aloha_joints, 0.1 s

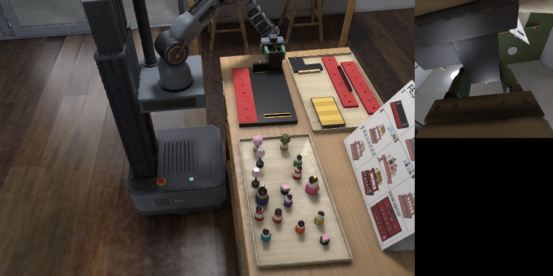R joints -23 47 98 -70 104 -32, 493 -3 93, -2 -100 1, 100 -2 0, 57. Torso joints 349. Base. Camera 170 -1308 962, 0 70 -72, 100 -6 -6
[-0.400, 0.828, 1.712, -1.219, 1.814, -0.558, 0.61, 0.349, 0.000, 0.000, 0.000]

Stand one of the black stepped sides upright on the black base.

[-0.399, 0.830, 1.709, -1.221, 1.814, -0.560, 0.78, 0.349, 0.000, 0.000, 0.000]
